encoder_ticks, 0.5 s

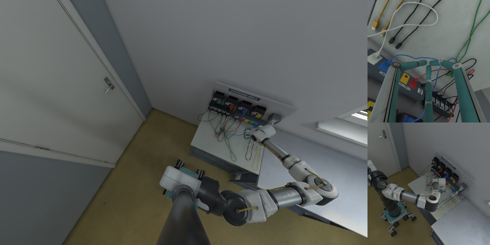R joints 96 60 -122 106 77 -49 -56, 597 -335 887, 23 10 -97, -29 96 3, 6, tips 0 -12 199, 7 4 200, -7 4 200. Torso joints 438. Base. Camera 37 15 1941, 38 18 -91, 41 -91 -1
3136,2736,657,3256,2920,1487,1413,6,0,-12,199,7,4,200,-7,4,200,438,0,0,2048

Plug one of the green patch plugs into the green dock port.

3101,2678,626,3367,2862,1399,1531,4,0,-8,199,7,4,200,-7,4,199,437,0,0,2048
